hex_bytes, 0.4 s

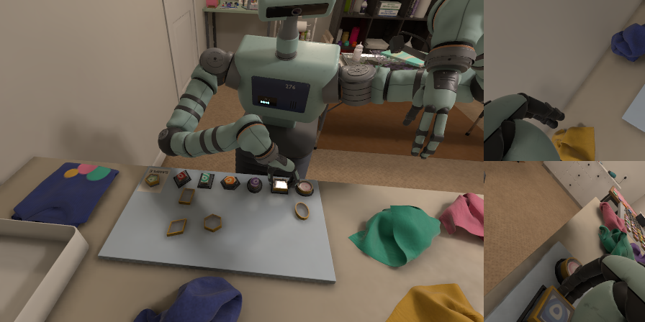R 127 524 504, 0 100 0, 99 0 -10, 36, tips 12 14 104, 17 62 105, 3 63 105. L 319 254 371, 0 100 0, 28 0 96, 81, tips 13 10 103, 18 -89 104, 3 -90 105. Base. Camera 560, 2 66 75, 100 -2 0

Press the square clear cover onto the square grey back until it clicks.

7F98018777FE7FF822C2A8138B07A48007917CC8097BB7E98008057FE800800800000800800800800800800800800800800800800
